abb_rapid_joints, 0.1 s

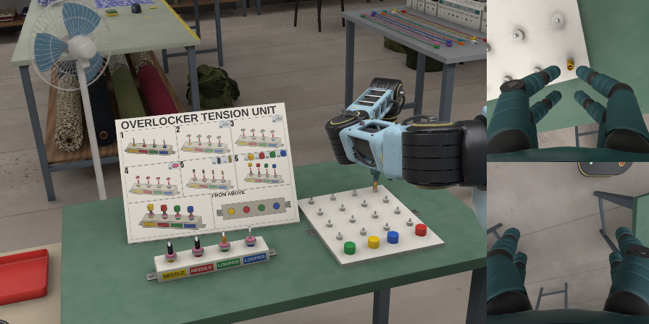R joints -1 119 18 123 -57 87 127, 361 -309 278, 0 0 -100, 0 100 0, 112, tips 19 -66 131, 19 66 131, -19 66 131, -19 -66 131. L joints 72 25 -69 57 -111 92 28, 601 205 67, -1 0 -100, 100 -1 -1, 18, tips 19 17 131, 19 -17 131, -19 -16 131, -19 17 131. Torso joints 722. Base. Camera -801 492 770, 90 5 -42, 3 -100 -5
T_ROB_R: MoveAbsJ [-1.2,118.9,18.2,122.8,-57.1,87.2,127.0], vmax, fine, tool0;
T_ROB_R: g_MoveTo 111.7;
T_ROB_R: Set_thumb [18.6,-65.9,131.2];
T_ROB_R: Set_index [18.6,65.7,131.2];
T_ROB_R: Set_middle [-18.6,65.7,131.2];
T_ROB_R: Set_ring [-18.6,-65.7,131.2];
T_ROB_L: MoveAbsJ [72.0,25.0,-69.0,56.8,-110.6,92.1,27.7], vmax, fine, tool0;
T_ROB_L: g_MoveTo 17.9;
T_ROB_L: Set_thumb [18.6,17.4,131.2];
T_ROB_L: Set_index [18.6,-16.7,130.8];
T_ROB_L: Set_middle [-18.6,-16.4,130.5];
T_ROB_L: Set_ring [-18.6,16.6,130.8];
Set_torso [721.7];
Set_base [0.0,0.0,0.0];

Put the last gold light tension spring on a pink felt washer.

T_ROB_R: MoveAbsJ [-1.2,118.9,18.2,122.7,-57.0,87.2,127.0], vmax, fine, tool0;
T_ROB_L: MoveAbsJ [72.0,24.5,-69.1,56.3,-110.9,91.2,27.5], vmax, fine, tool0;
T_ROB_L: Set_thumb [18.6,17.5,130.4];
T_ROB_L: Set_index [18.6,-16.6,130.9];
T_ROB_L: Set_middle [-18.6,-16.5,130.5];
T_ROB_L: Set_ring [-18.6,16.3,130.7];
Set_base [-0.1,0.1,0.0];
